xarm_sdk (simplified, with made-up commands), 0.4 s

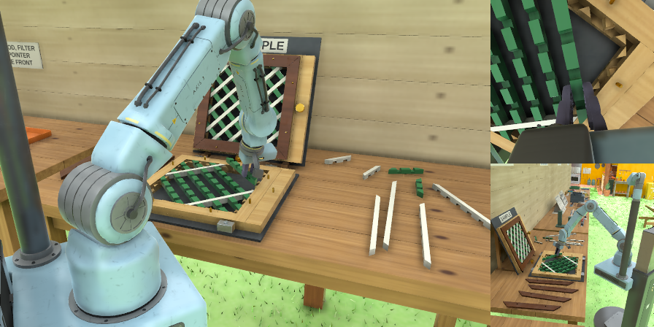R 506 332 63, 3 37 -93, 100 -7 1, 15. Base. Camera -24 -606 524, 45 81 -37, 87 -49 0
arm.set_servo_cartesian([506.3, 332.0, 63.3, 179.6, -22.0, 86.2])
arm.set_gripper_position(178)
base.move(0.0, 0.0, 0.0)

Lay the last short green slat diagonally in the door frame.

arm.set_servo_cartesian([505.9, 332.2, 51.3, 178.0, -22.6, 86.8])
arm.set_gripper_position(2)
base.move(-0.1, 0.1, 0.0)
